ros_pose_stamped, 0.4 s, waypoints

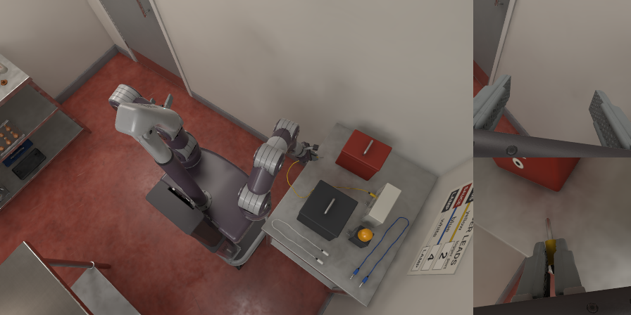R 504 -238 58, 42 -50 -76, -76 -65 1, 12. L 204 490 355, 83 50 -26, 56 -78 28, 94. Base. Camera -132 -384 1451, 26 32 -91, 61 -78 -10
right_pose: {position: {x: 0.5039, y: -0.2376, z: 0.0577}, orientation: {x: 0.852, y: -0.392, z: 0.314, w: 0.150}}
right_gripper: {position: 0.0121}
left_pose: {position: {x: 0.2045, y: 0.4896, z: 0.3547}, orientation: {x: -0.723, y: -0.324, z: -0.605, w: 0.077}}
left_gripper: {position: 0.0940}
base: {forward: 0.0000, left: 0.0000, turn_left: 0.000}

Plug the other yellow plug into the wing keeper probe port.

right_pose: {position: {x: 0.3661, y: -0.2480, z: 0.0885}, orientation: {x: 0.766, y: -0.531, z: 0.293, w: 0.210}}
right_gripper: {position: 0.0000}
left_pose: {position: {x: 0.2043, y: 0.4895, z: 0.3547}, orientation: {x: -0.723, y: -0.324, z: -0.605, w: 0.077}}
base: {forward: 0.0000, left: -0.0001, turn_left: -0.001}
